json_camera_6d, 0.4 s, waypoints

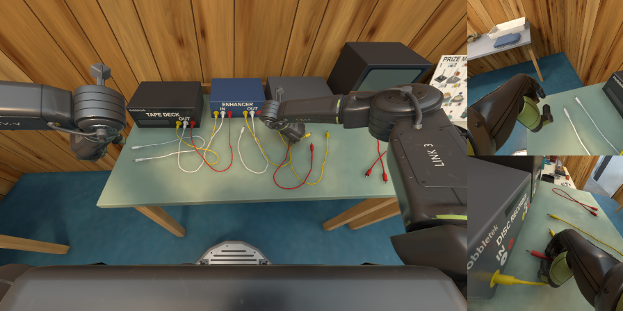R 240 -93 699, 8 21 97, 98 16 -12, 6, tips 17 32 106, 18 63 107, 6 43 74, -10 40 66, -21 39 59. L -338 -30 451, -7 22 97, 98 -15 11, 7, tips 17 -31 106, 18 -63 108, 6 -44 74, -10 -40 66, -22 -39 60. Base. Head 0 54. Camera 1327, 0 -59 -81
{"right": {"position": [0.240, -0.093, 0.699], "rotation": [0.183, -0.963, 0.195, 0.980, 0.163, -0.116], "gripper": 0.006, "thumb": [0.017, 0.032, 0.106], "index": [0.018, 0.063, 0.107], "middle": [0.006, 0.043, 0.074], "ring": [-0.010, 0.040, 0.066], "little": [-0.021, 0.039, 0.059]}, "left": {"position": [-0.338, -0.030, 0.451], "rotation": [-0.172, -0.964, 0.204, 0.983, -0.153, 0.106], "gripper": 0.007, "thumb": [0.017, -0.031, 0.106], "index": [0.018, -0.063, 0.108], "middle": [0.006, -0.044, 0.074], "ring": [-0.010, -0.040, 0.066], "little": [-0.022, -0.039, 0.060]}, "base": [0.000, 0.000, 0.000], "head": [0.001, 0.941]}

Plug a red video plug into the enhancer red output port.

{"right": {"position": [0.241, -0.091, 0.701], "rotation": [0.183, -0.963, 0.197, 0.980, 0.163, -0.115], "gripper": 0.000, "thumb": [0.017, 0.036, 0.107], "index": [0.018, 0.056, 0.108], "middle": [0.006, 0.043, 0.074], "ring": [-0.010, 0.041, 0.065], "little": [-0.022, 0.039, 0.059]}, "left": {"position": [-0.338, -0.030, 0.452], "rotation": [-0.172, -0.964, 0.205, 0.983, -0.152, 0.107], "gripper": 0.007, "thumb": [0.017, -0.032, 0.106], "index": [0.018, -0.063, 0.107], "middle": [0.006, -0.044, 0.074], "ring": [-0.010, -0.040, 0.066], "little": [-0.022, -0.039, 0.060]}, "base": [0.000, 0.000, 0.000], "head": [-0.001, 0.941]}
